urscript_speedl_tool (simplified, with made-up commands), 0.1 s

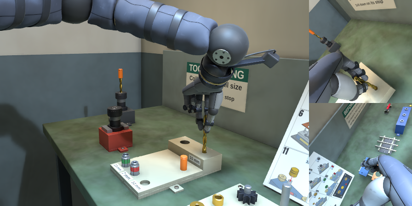R 296 -50 95, 32 66 68, 67 35 -65, 96, tips 15 -12 123, 21 106 124, 4 106 125, -13 107 122, -28 104 102. L 122 198 585, -1 100 6, 17 6 -98, 1, tips 15 -37 124, 24 -53 125, 6 -53 125, -10 -41 59, -21 -40 53. Camera 1169, 0 24 97, 100 -1 0

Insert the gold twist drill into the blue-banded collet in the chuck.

right: speedl(in_tool([0.000, 0.000, 0.000, 0.00, 0.00, 0.00]), a=5)
right: rq_move(0)
right: set_thumb([0.000, 0.000, 0.000])
right: set_index([0.000, 0.000, 0.000])
right: set_middle([0.000, 0.000, 0.000])
right: set_ring([0.000, 0.000, 0.000])
right: set_little([0.000, 0.000, 0.000])
left: speedl(in_tool([0.001, -0.005, -0.080, 0.00, 0.00, 0.00]), a=5)
left: rq_move(255)
left: set_thumb([0.000, 0.000, 0.000])
left: set_index([0.000, 0.000, 0.000])
left: set_middle([0.000, 0.000, 0.000])
left: set_ring([0.000, 0.000, 0.000])
left: set_little([0.000, 0.000, 0.000])
